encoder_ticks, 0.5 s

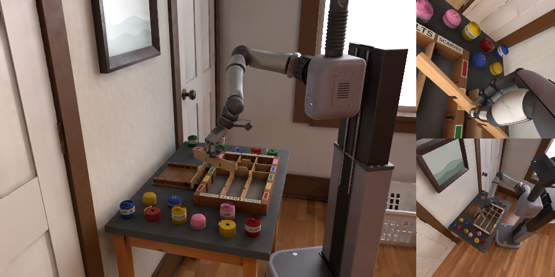R joints 103 36 54 117 -134 -47 71, 470 -25 133, 2 -11 -99, 87 50 -4, 0, tips 12 30 106, 18 41 101, 4 45 105, -10 45 101. Torso joints 767. Base. Camera 659 1192 679, -12 -92 -36, -99 14 -2
3225,2461,2665,3378,527,1511,2857,0,12,30,106,18,41,101,4,45,105,-10,45,101,767,0,0,2048

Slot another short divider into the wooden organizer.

3225,2371,2611,3488,472,1505,2738,0,15,48,99,16,29,93,4,44,104,-10,43,101,767,0,0,2048
